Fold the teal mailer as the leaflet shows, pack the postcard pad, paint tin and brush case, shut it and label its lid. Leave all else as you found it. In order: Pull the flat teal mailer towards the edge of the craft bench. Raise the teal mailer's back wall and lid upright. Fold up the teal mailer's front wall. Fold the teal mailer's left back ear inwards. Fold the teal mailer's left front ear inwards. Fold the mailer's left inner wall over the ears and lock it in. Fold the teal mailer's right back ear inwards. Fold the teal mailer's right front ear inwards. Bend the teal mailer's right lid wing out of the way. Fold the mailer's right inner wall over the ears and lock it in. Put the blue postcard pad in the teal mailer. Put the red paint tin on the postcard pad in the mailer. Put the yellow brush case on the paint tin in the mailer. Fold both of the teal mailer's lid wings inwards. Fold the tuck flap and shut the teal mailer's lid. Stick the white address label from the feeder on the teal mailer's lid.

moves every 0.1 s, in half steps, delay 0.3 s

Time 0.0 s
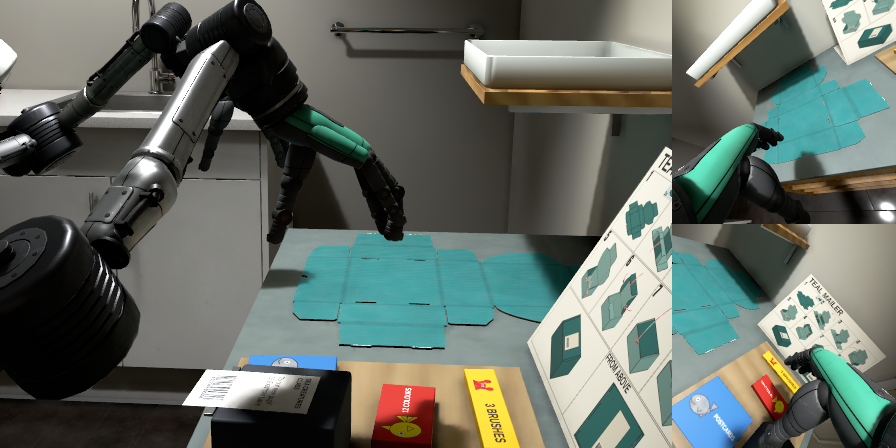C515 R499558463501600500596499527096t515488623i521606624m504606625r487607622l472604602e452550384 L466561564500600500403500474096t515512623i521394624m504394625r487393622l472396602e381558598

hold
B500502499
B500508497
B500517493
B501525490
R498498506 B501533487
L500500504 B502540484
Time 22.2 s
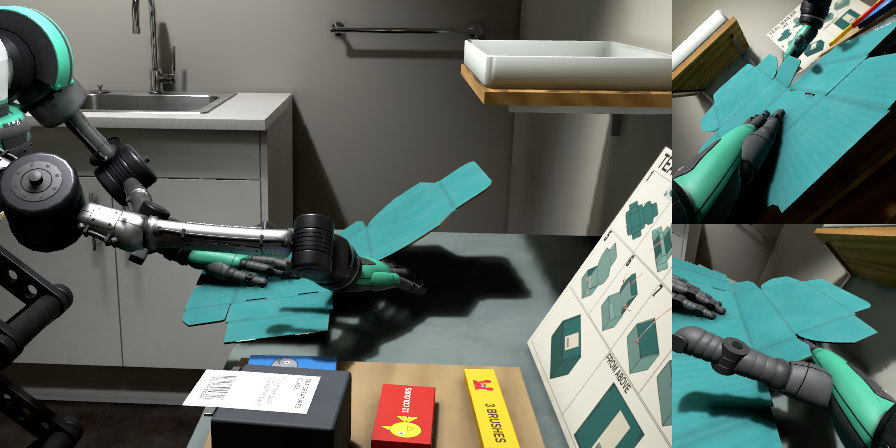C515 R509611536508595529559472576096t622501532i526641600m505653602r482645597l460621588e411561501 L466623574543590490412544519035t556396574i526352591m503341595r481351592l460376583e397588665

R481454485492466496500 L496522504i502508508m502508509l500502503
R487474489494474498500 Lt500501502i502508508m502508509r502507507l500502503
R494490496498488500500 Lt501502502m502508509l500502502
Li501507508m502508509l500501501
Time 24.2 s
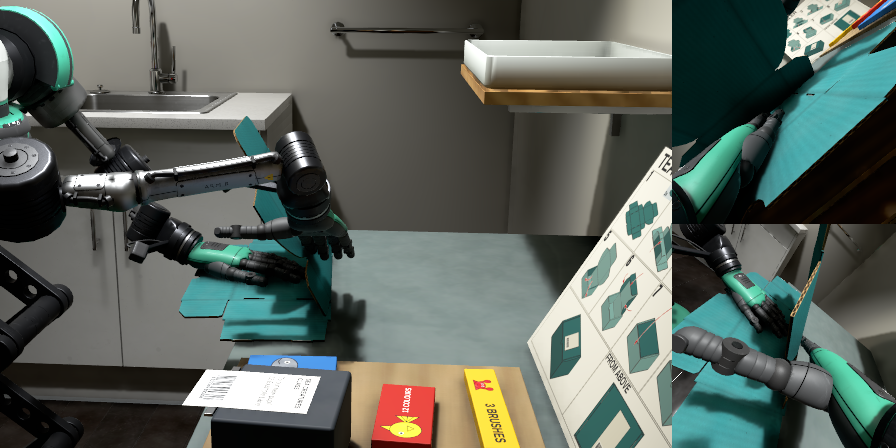C515 R488601535499600496516504599096t622501532i523647593m505653602r482645597l460621588e408556490 L466623574543590490412544519030t555396574i527356597m505346602r483355598l460377585e397588666

R484518505 Lt497500501m501509508
R492516506494498504500 Lt498500501
R496514504 Lt501501501i501508508m502509509r502506505
Lm502510510
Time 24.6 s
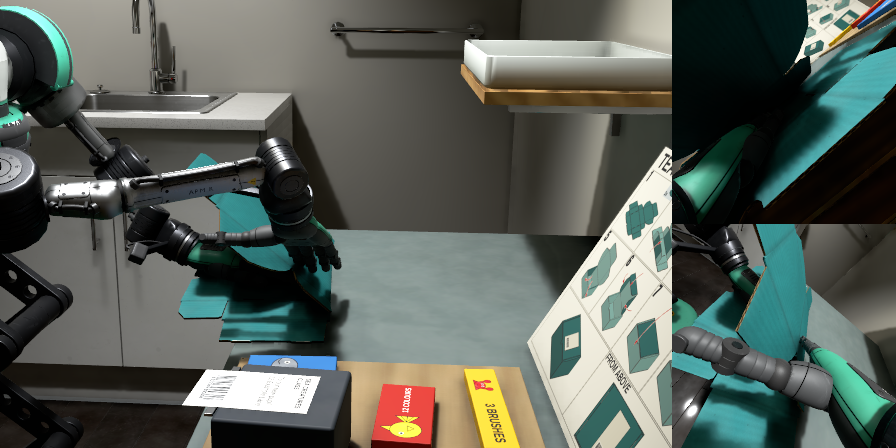C515 R483603535499600491519509598096t622501532i520648592m505653602r482645597l460621587e405557487 L466623574543590490412544519029t555396575i526356597m504347602r482355598l460377585e397588666

Lt502501500
R510508499498492500500 Lt502501500r502507507
R526500494504488498500 Lr502506506
R536492494502490500500 Lt503501500
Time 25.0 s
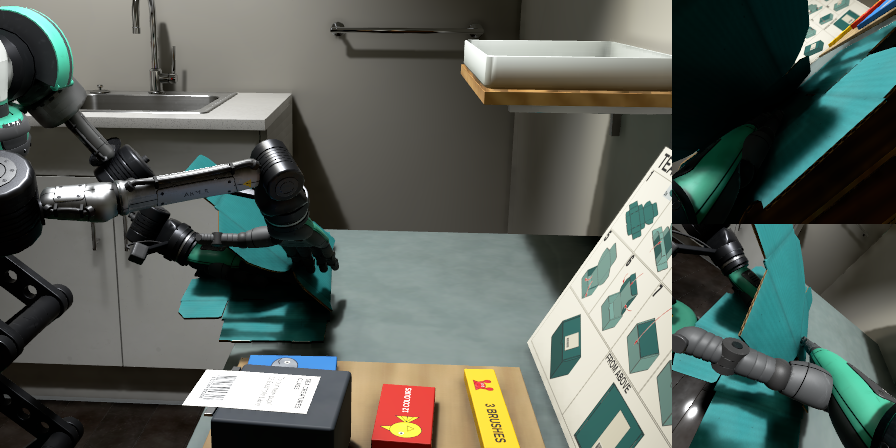C515 R483604535498600492520508598096t622501532i519648591m504654602r482645597l460622587e404558486 L466623574543590490412544519029t554396575i527357597m504347602r482356597l460377585e397588666

R538484496500496500500l500501498
R536484496498502500500 Lm501510510r501506507
R534490496500506500500
R532498498502510498500
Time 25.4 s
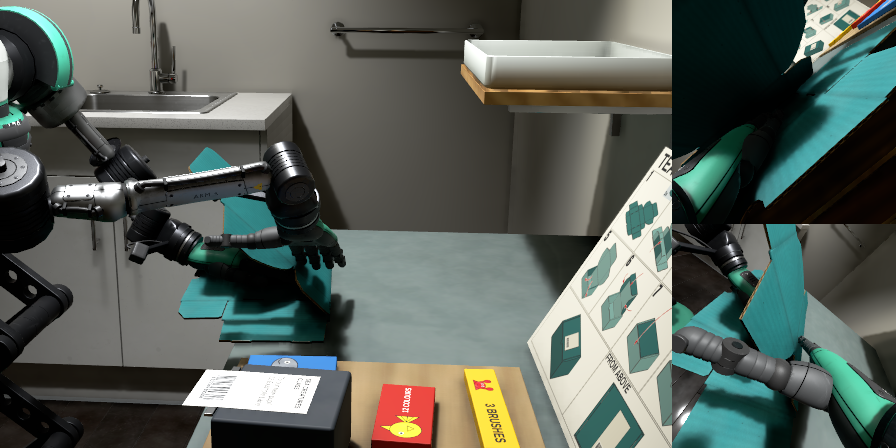C515 R487603535499600496516504599096t622501532i525646594m505654602r482645597l460622587e407557490 L466623574543590490412544519029t555396574i527357597m505347602r483356597l460377585e397588666

R528504498506510496500 Lr501505506
R522510495510510497500 Lm500510510
R519514491512508497500 Lm500510511r501505505
R515516487510506497500 Lr501505505
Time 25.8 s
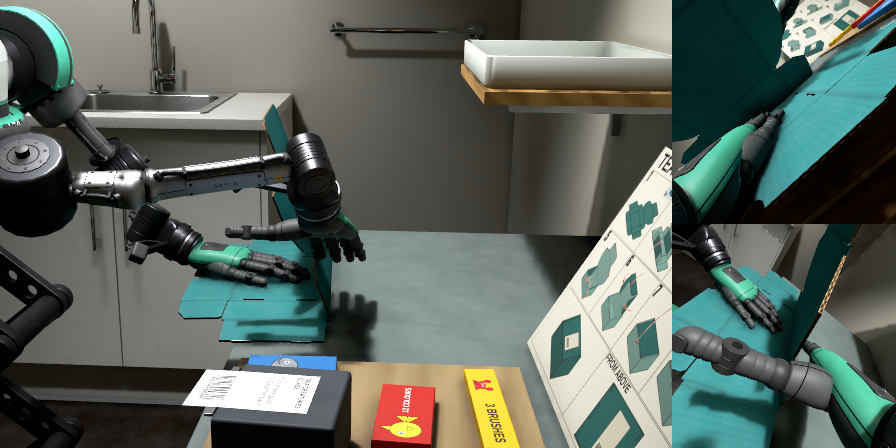C515 R494600534499600497520503598096t622501532i526645596m505654602r482645597l461621588e412554495 L466623574543590490412544519029t556396574i527357597m505347602r483356598l460377585e397588666

R511516485508506496500 Lm500509510
R509516482508506498500 Li500507507m500509509
R509516480506504498500 Lt501501501m500508509
R509514480504504498500 Lr500504505
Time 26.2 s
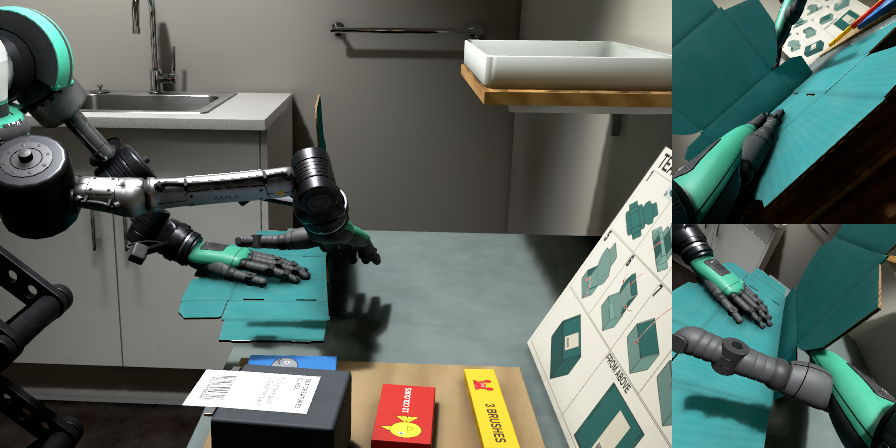C515 R498603533502600505526494596096t622501532i527644597m505654602r482645597l461621588e411556496 L466623574543590490413544519029t556396574i527357597m504347602r483356598l460377585e397588666

R507514478504504498500
R508514472504504498500 Lm501510510
R510512471502504500500 Lm501509509r501505505
R510510471 L502512502
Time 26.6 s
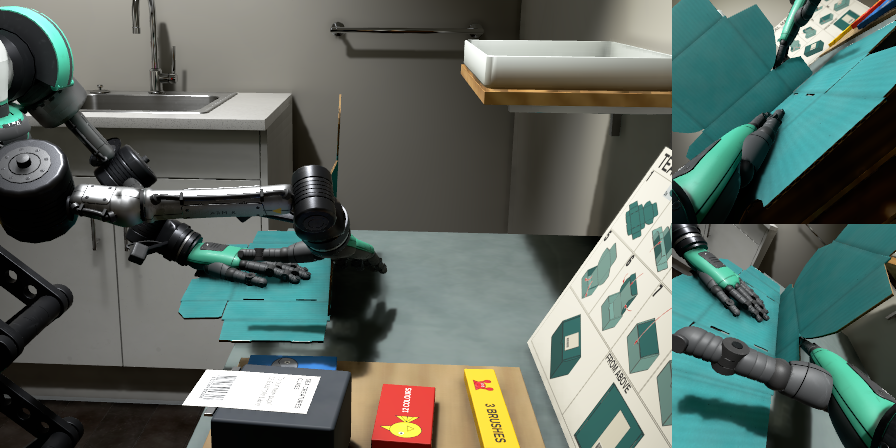C515 R499606529503599510530490595096t622501532i526644597m505654602r482645597l461621588e411557496 L466623574543590490412544519030t555396574i527357597m504346602r482355598l460377585e397588666

R508510470500502500500 L506496502m501508508
R506508470500504500500 L504480502m501508507r501503503
R504506468500504500500 L500464502t500500499i500505505m500508507
R499502456500506498500 L490444501t499499499i499502502r500498497
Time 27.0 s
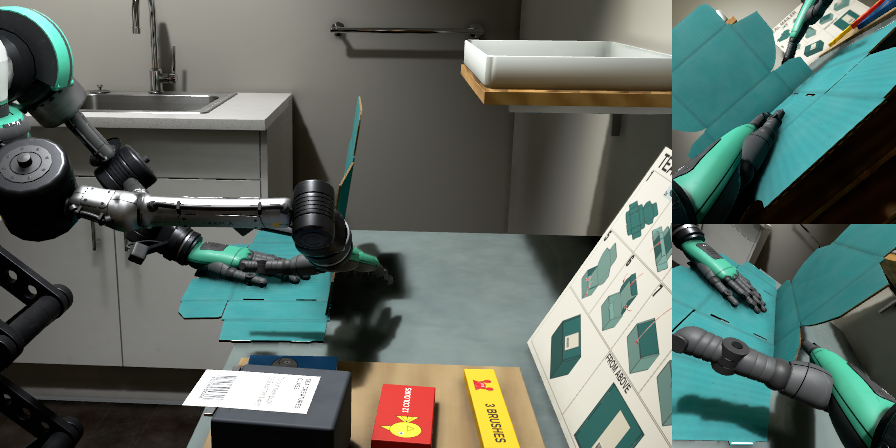C515 R500607524504599511532488594096t622501532i526644597m505654602r482645597l461621588e412556497 L466623574543590490412544519029t556396575i527357597m504347603r482356599l460377585e397588666

R493498442502512498500 L478426501504504504500i500495496m500496496r499496496e518480509
R482494429502518500500 L482422501510520503500i500493493m500492492e527466522
R472494422502524500500e448510433 L496426504518538501500m500492492e534450534
R459498442502528498500 L506444504522546501500i500497497m500495495
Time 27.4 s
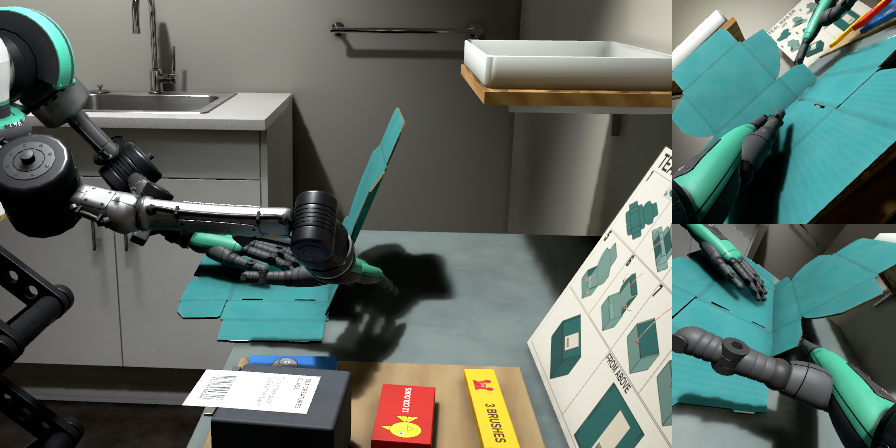C515 R501609514505599512536488593096t622501532i527644597m505654602r482645597l461621588e411555494 L465613574539592491411540521022t556396574i527363604m505356611r483358600l460377585e400585667

R445500473504532496500 L510460503520544501500
R432502496506532496500 L510472503520542501500
R417504513508530494500 L512476505520546501500
R404510531508530492500 L516480505522552501500
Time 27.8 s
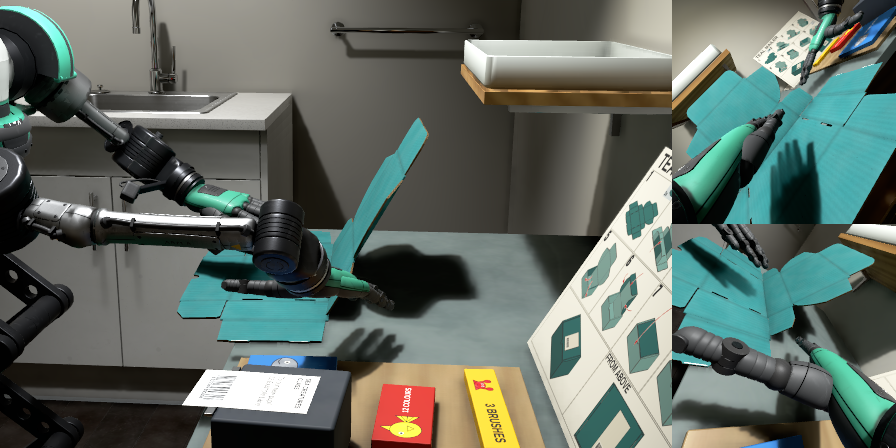C515 R496608501507599512550486586096t622501532i527644597m505654602r482645597l461621588e401558483 L464600575537593493418536545028t555396574i527358600m505348603r482355598l460377585e405577672

R405516547508534492500 L518482503524554501500i500501500
R417518555511536491500 L520484503524552501500
R445520559508532492500 L520488503520548501500
R470518560506526494500 L518494503518544501500e522458497
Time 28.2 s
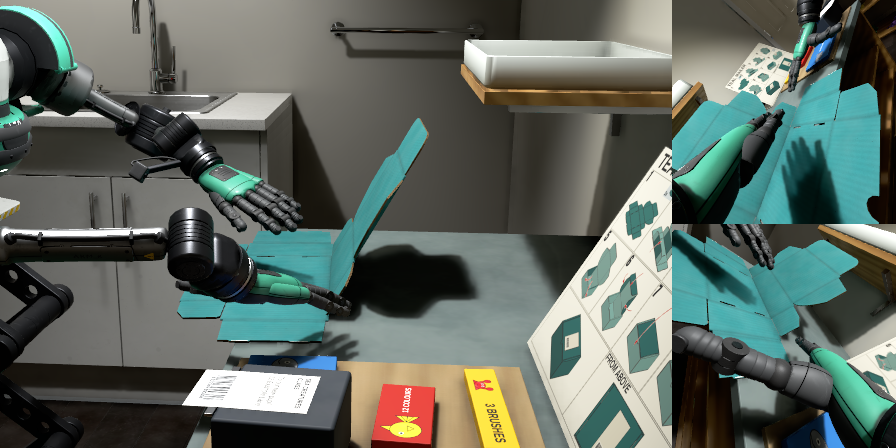C515 R477610504516598514570479568096t622501532i527644597m505654602r482645597l460621588e369557463 L466595575535594496443524579030t555396574i527356596m505347602r482355598l460377585e412564678

R486518563506524494500 L518496503518542501500
R492520570506526494500e491560522 L520496501520544501500
R497518560504524494500e488578531 L516498501520542501500
R500510530502516496500e491550522 L510498501512526501500
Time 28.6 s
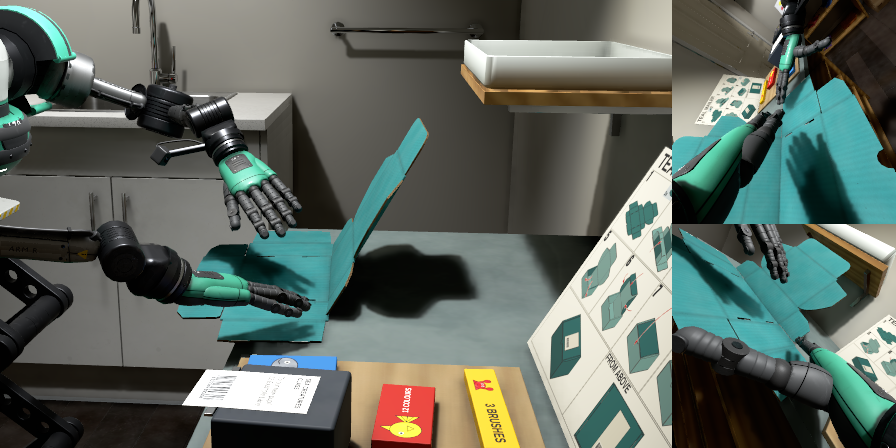C515 R467613515524596514582472551096t622501532i527644597m505654602r482645597l460621588e362553460 L470593576534594499471512595029t555396574i527357596m505347602r482355598l460377585e416556678

R502502508
hold
hold
Lt501501500i500500501
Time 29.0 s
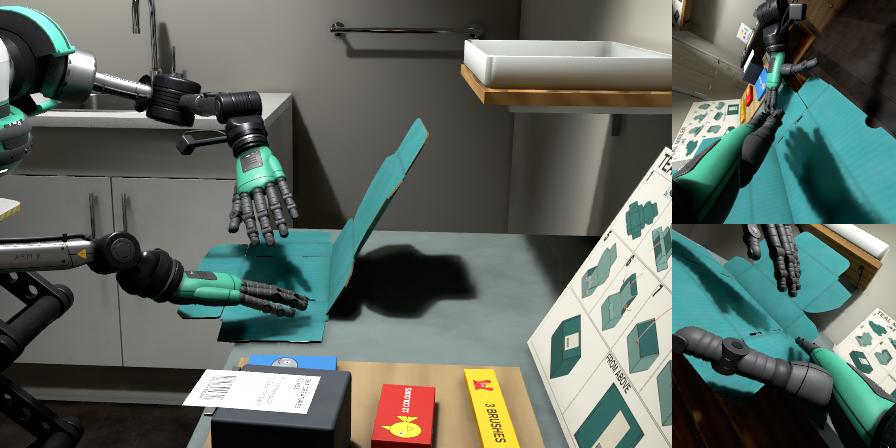C515 R466616526530595513587468536096t622501532i527644597m505654602r482645597l460621587e360565465 L473592576534594501497500600029t555396574i527357596m505347602r482355598l460377585e420552674

Lt514512507i499506508m500504504r500501501
Lt523538524i497517517m499515513r501507507l501502502
Lt510568541i495526521m499530519r503515513l504505506
Lt472588544i496526518m499534517r504529519l508511512
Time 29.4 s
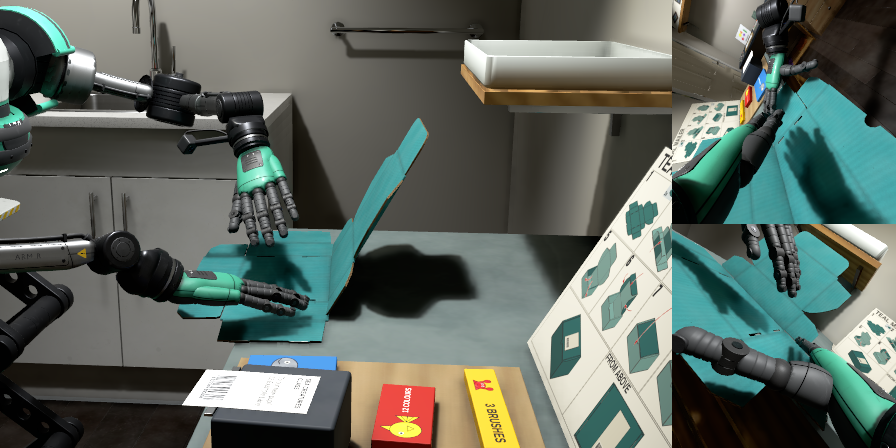C515 R466616526530595513587468536096t622501532i527644597m505654602r482645597l460621587e360565465 L473592576534594501498500600031t558398576i527357598m505347603r482355598l460377585e420552674

Lt441582528m500527511r504522514l509514513
Li499513506m500517504r502515508l507510508
Lt474525498m500510502r501512505
Lt489509497i499505502l502503503
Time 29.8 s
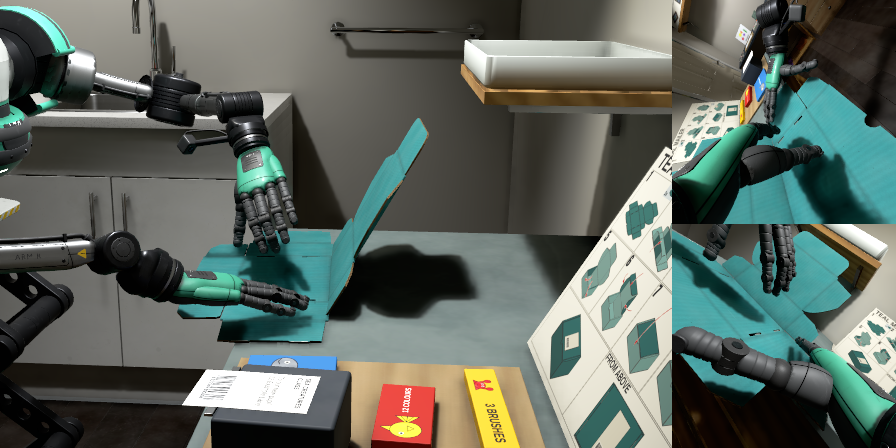C515 R466616526530595513587468536096t622501532i527644597m505654602r482645597l460622587e360565465 L473592576534594501497500600087t547487625i522386621m504384624r486381617l468387596e420552674

Ll501501501
Lr500502500
Lt498501500l501502501
Ll501502502
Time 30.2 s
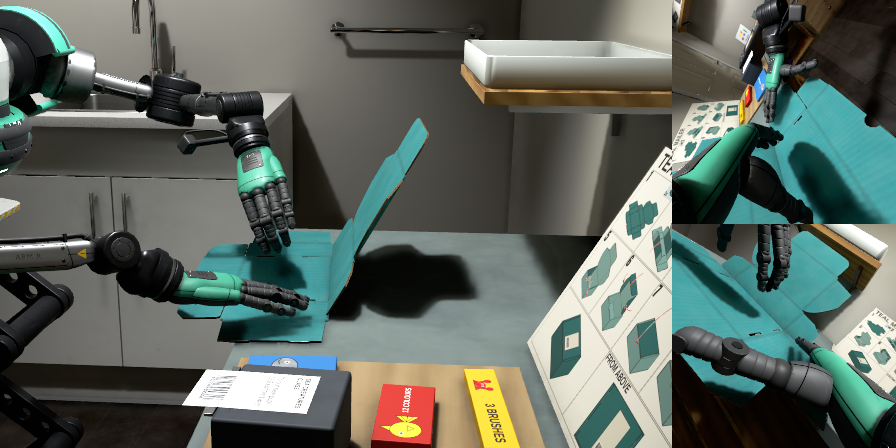C515 R466616526530595513587468536096t622501532i527644597m505654602r482645597l460622587e360565465 L473592576534594501497500600096t518511623i521393624m504393625r487392622l471393600e420552674

hold
R500500500 L498504500
R508508500498496500500 L494528496500498498500
R516516503498494502500 L492554494500496498500
R514512503 L494560494500496500500
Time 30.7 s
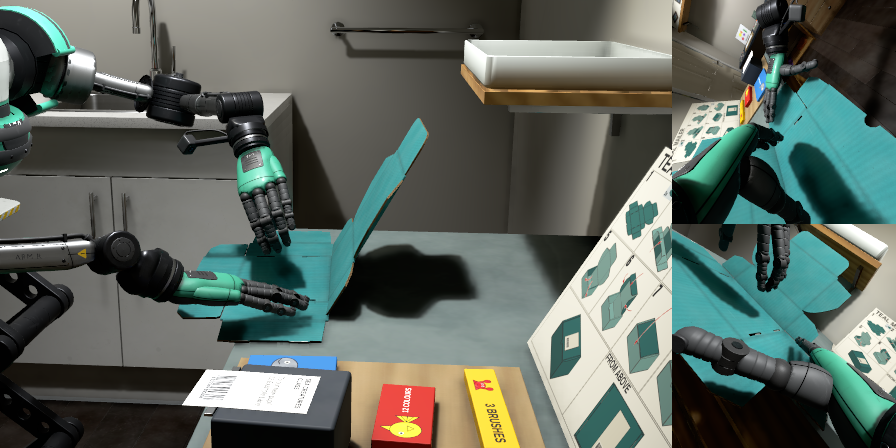C515 R466616526530595513587468536096t622501532i527644597m505654602r482645597l460622587e360565465 L473592576534594501497500600096t515512623i521394624m504393625r487393621l472395602e420552674

L498550498
L498536500
L498526502
L498520500
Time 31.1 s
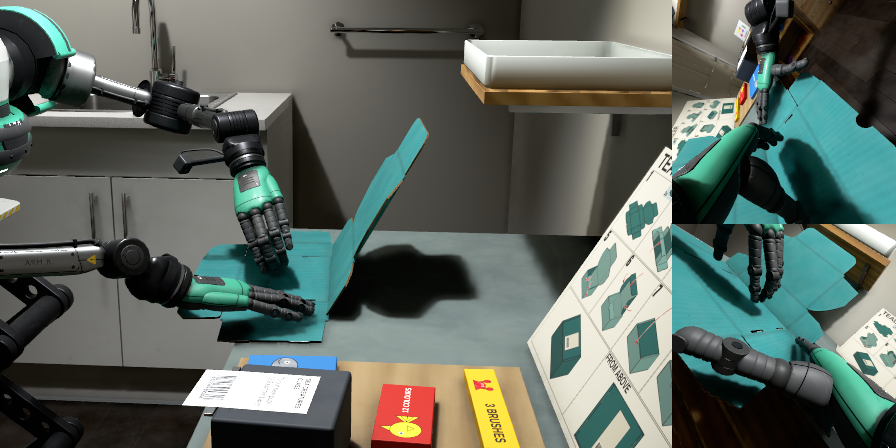C515 R468619526529595513587469539096t622501532i527644597m505654602r482645597l460622587e363566466 L472601575534594502495499600096t515512623i521394624m504393625r487393621l472396602e419556673

L500524502
L500524502i502501500
hold
Li504501501
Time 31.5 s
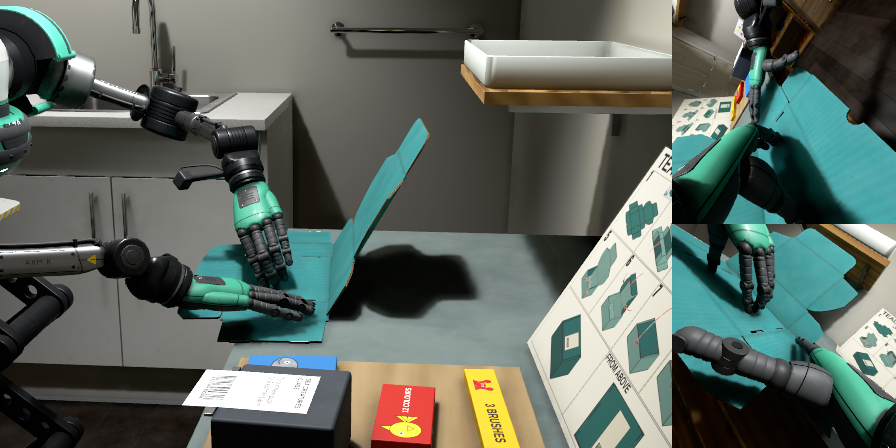C515 R468618527529595513587469539096t622501532i527644597m505654602r482645597l460622587e363566466 L472607575535594500495501600096t515512623i519394624m504393625r487393621l472396602e418558674

Lt502499500i504502501
L502522502
Li505502501
R504502498 Lt503498501
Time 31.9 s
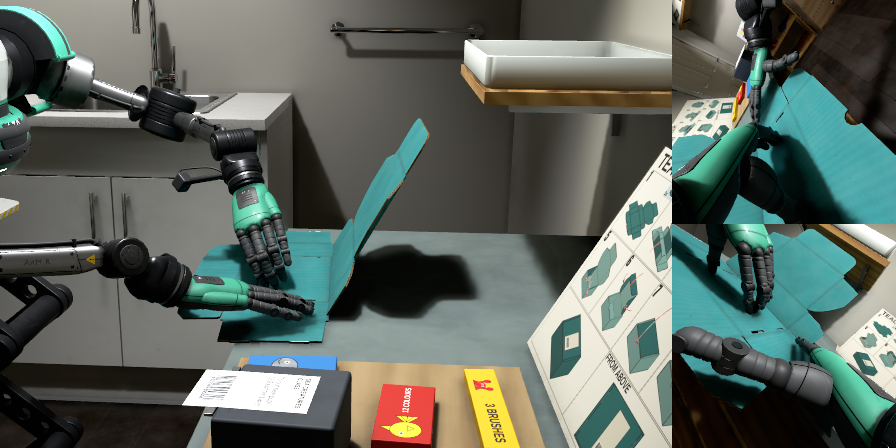C515 R468619527529595513587469539096t622501532i527644597m505654602r482645597l460622587e363566466 L472607575535594499495503600096t514513623i518393623m504393625r487393621l472396602e417559674

R506502498 Li506503501
Lt503497501i506503501
Lt503497501i506503501
Li506504502
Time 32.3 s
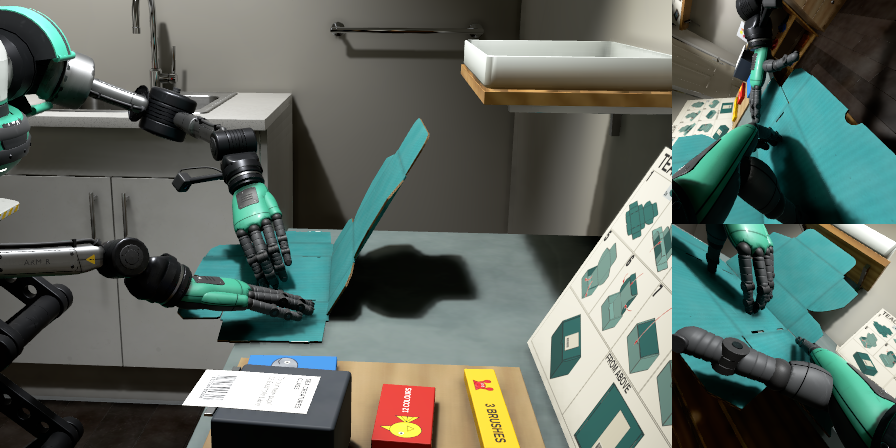C515 R468619526529595512587469539096t622501532i527644597m505654602r482645597l460622587e363566466 L472607575535594499495503600096t514514622i519393624m504393625r487393621l472396602e417559674

Lt503496501i506505502
hold
Li506505502
Lt503495502i506506502
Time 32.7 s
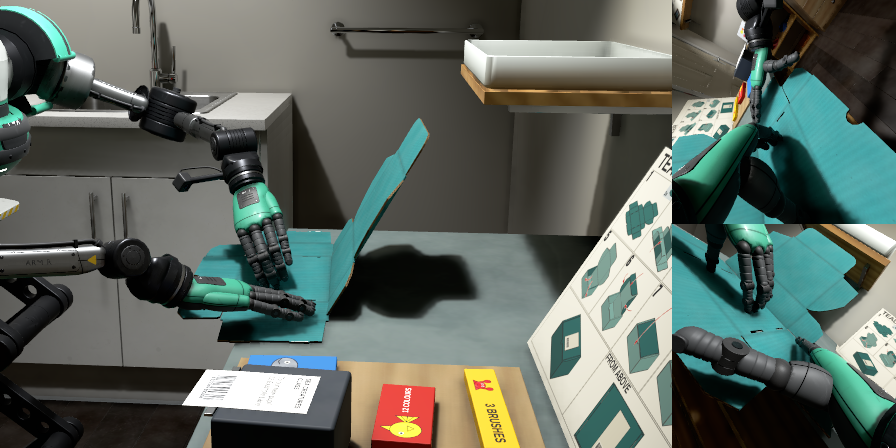C515 R468619526529595513587469539096t622501532i527644597m505654602r482645597l460622587e363566466 L472607575535594499495503600096t515514622i520393624m504393625r487393621l472396602e417559674

Lt503494502i506508502
R508506498500500502500
R522514501500500504500 Lt503493502
R532516502 Lt503494501i506511503
R536512498 Li505514504
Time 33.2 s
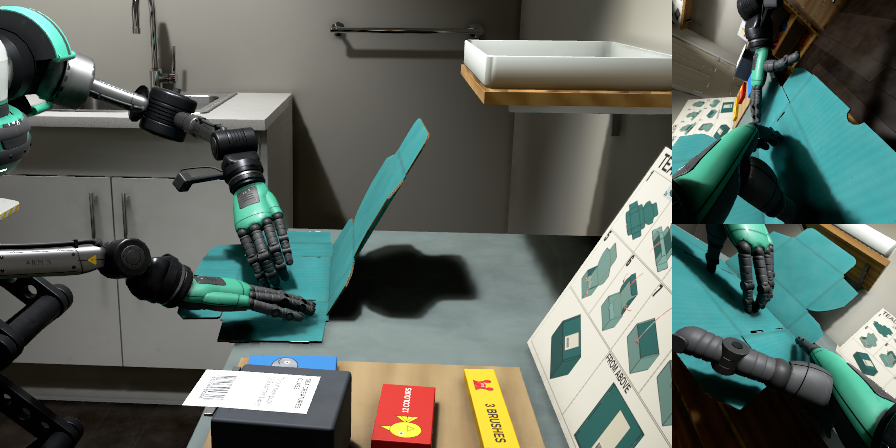C515 R469619526528595513587469539096t622501532i527644597m505654602r482645597l460622587e364567466 L472606575535594499495503600096t515513622i521393623m504393625r487393621l472396602e418559674

R534508494498496502500 Lt502495501i505515505
R533506490498490502500m499499501 Li505517505
R533506488500482502500 Li505515504
R539508488500478504500i499498501
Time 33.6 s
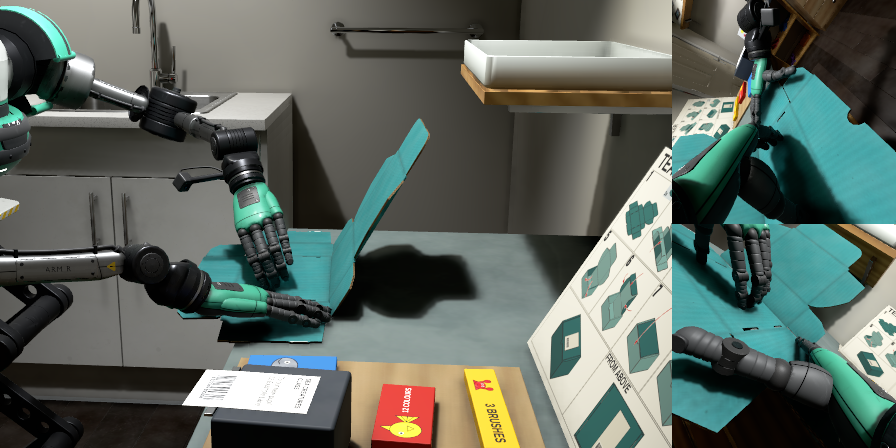C515 R475621527527595513587470539096t622501532i527644597m505655601r482645597l460622587e368569469 L472606575535594499494503600096t515512622i521394624m504393625r487393621l472396602e418559674

R547506489498474504500i499498502m497499501 Li505512503
R552506493498472504500 Li506510502
R554506499500470504500i498498503
R552506509500470506500m497500500 Lt501498500i506509502
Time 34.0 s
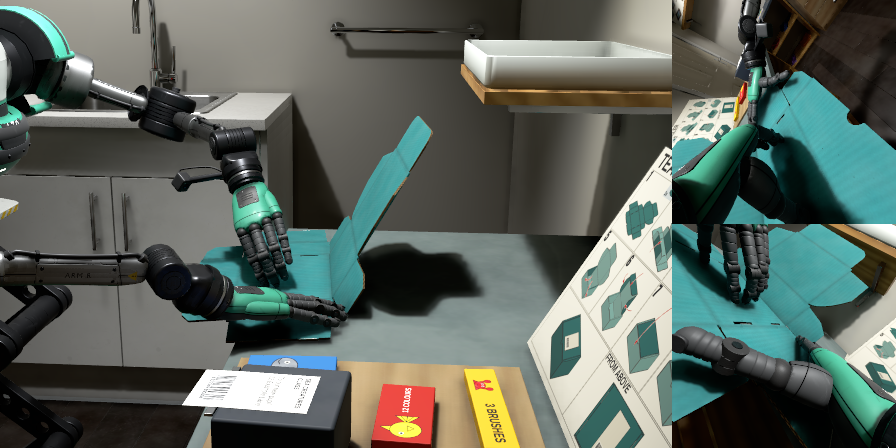C515 R482621525526595517578469554096t622501532i528645595m506654601r482645597l460622587e376566470 L472606575536593499494503600096t516510623i521398625m504393625r487393621l472396602e418559674

R541506514498476506500m498501499
R523508513m500502498
R500506502498502504500m503501499 Li506510502
R477504491498518504500i501500500m501498502
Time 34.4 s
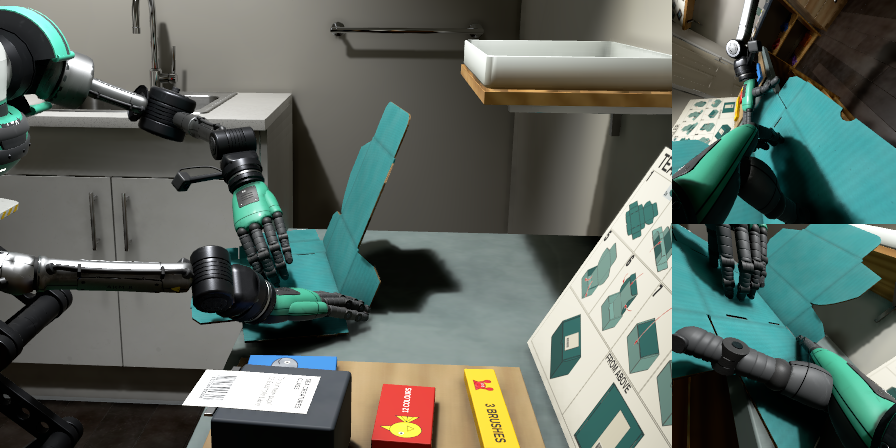C515 R491621526522595522565469569096t622501532i526644596m503654601r482645597l460622587e387569478 L472606575535593499494503600096t516510623i521398625m504393625r487393621l472396602e417559674

R463504486498528502500i501500500e455472453
R458504492498530502500e455468453 L500528506i505512503
R460504500500530502500e460476466 Lt500498501i505511503
R462504506500526502500
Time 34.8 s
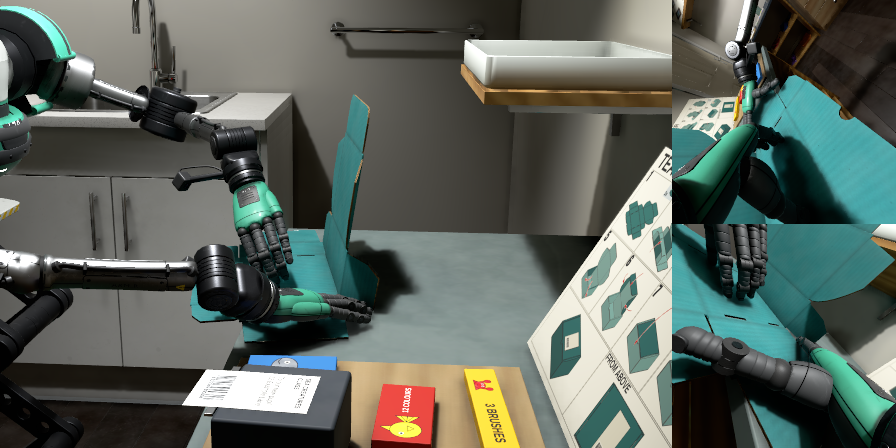C515 R488621525523595519573470562096t622501532i527645596m504654601r482645597l460622587e383567474 L472606575535594499494503600096t516510623i521398625m504393625r487393621l472396602e418558674

R462500504500520502500
R460496496500514500500 Lt499498500
R461490488i500499501
R463482484502502500500 Li505509502
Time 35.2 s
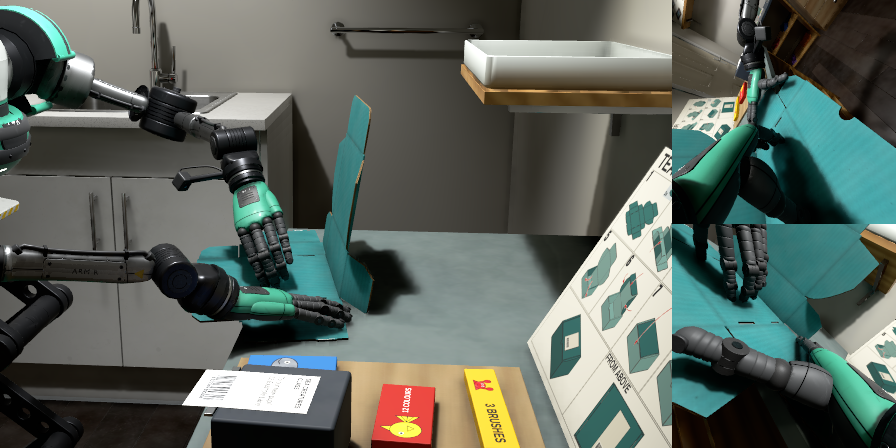C515 R480621525526595515582470548096t622501532i527645596m504655600r482645597l460622587e376563469 L472606574535594499494503600096t516510623i521399626m504393625r487393621l472396602e418558673

R461468484502500498500
R453450487504496496500
R448432491504490494500 Li506509502
R454420495504482492500
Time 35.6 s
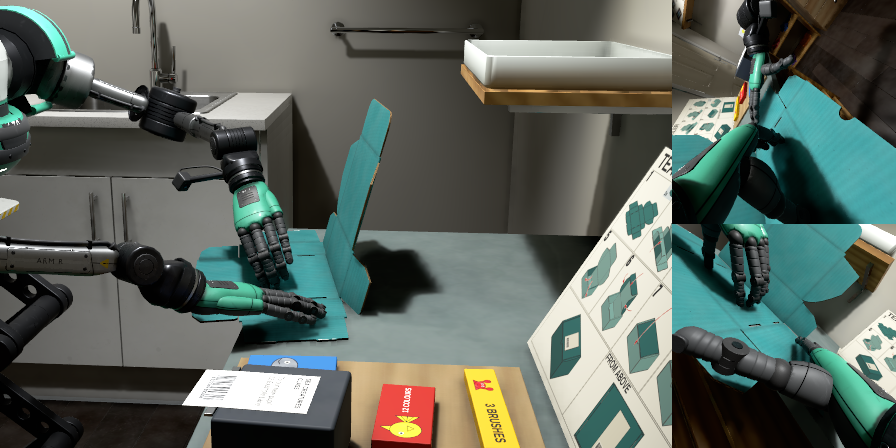C515 R470616522528595514584468544096t622501532i527643597m504653602r482645597l460622587e366558463 L472606575535594499494503600096t516510622i521399626m504393625r487393621l472396602e418558674

R468432498504482494500
R488464497 Lt499498501i505509502
hold
R504500500
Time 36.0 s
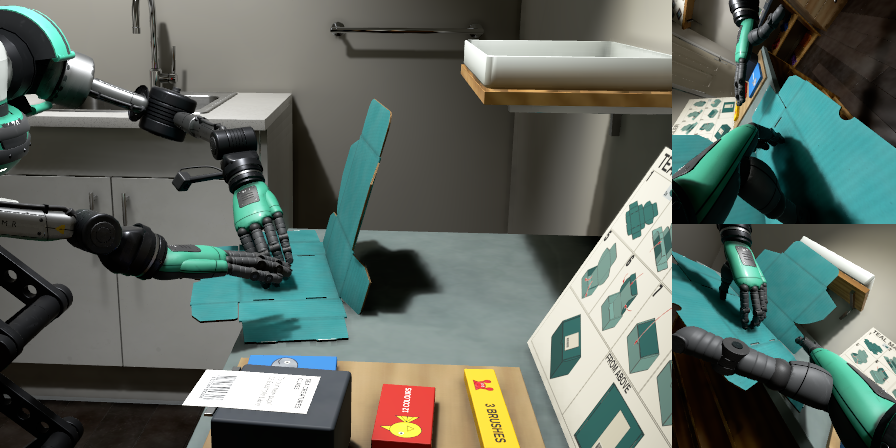C515 R460601521532593520577463551096t622501532i527643597m504653602r482645597l460622587e358542457 L472606575535594499494503600096t516510622i521398625m504393625r487393621l472396602e418558674

Lt499498500
hold
hold
Li505510502
hold
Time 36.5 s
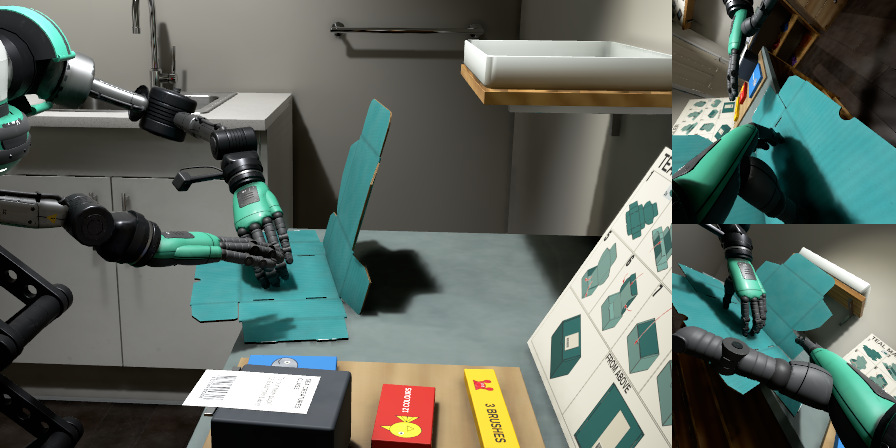C515 R460600521531593521577463552096t622501532i527643597m504653602r482645597l460622587e357541457 L472606575535594499494504600096t515510623i521399625m504393625r487393621l472396602e417559674

hold
Lt501498501i505512503
Li505511503
hold
Lt501498500i505510502
hold
Li505509502
